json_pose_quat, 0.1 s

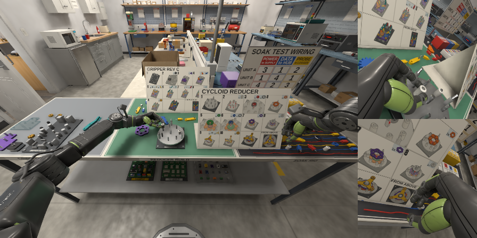R 422 -440 1030, -1 -1 -100, 93 -37 -1, 19, tips 15 30 124, 23 63 125, 6 63 125, -10 41 66, -22 39 60. L 563 90 959, -36 -88 -32, -92 38 -1, 4, tips 16 -33 124, 16 -58 126, 7 -46 63, -10 -43 56, -22 -42 50. Base. Head 0 41. Camera 107 -1 1401, 75 0 -66, 0 -100 0
{"right": {"position": [0.422, -0.440, 1.030], "rotation": [0.001, 0.829, 0.559, -0.006], "gripper": 0.019, "thumb": [0.015, 0.030, 0.124], "index": [0.023, 0.063, 0.125], "middle": [0.006, 0.063, 0.125], "ring": [-0.010, 0.041, 0.066], "little": [-0.022, 0.039, 0.060]}, "left": {"position": [0.563, 0.090, 0.959], "rotation": [0.484, 0.450, -0.676, 0.326], "gripper": 0.004, "thumb": [0.016, -0.033, 0.124], "index": [0.016, -0.058, 0.126], "middle": [0.007, -0.046, 0.063], "ring": [-0.010, -0.043, 0.056], "little": [-0.022, -0.042, 0.050]}, "base": [0.000, 0.000, 0.000], "head": [0.001, 0.721]}

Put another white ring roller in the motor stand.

{"right": {"gripper": 0.018, "thumb": [0.015, 0.029, 0.125], "index": [0.023, 0.064, 0.126], "middle": [0.006, 0.064, 0.126], "ring": [-0.010, 0.041, 0.065], "little": [-0.021, 0.039, 0.059]}, "left": {"position": [0.563, 0.090, 0.956], "gripper": 0.000, "thumb": [0.017, -0.041, 0.121], "index": [0.017, -0.049, 0.123], "middle": [0.007, -0.046, 0.062], "ring": [-0.011, -0.044, 0.055]}, "head": [0.003, 0.720]}
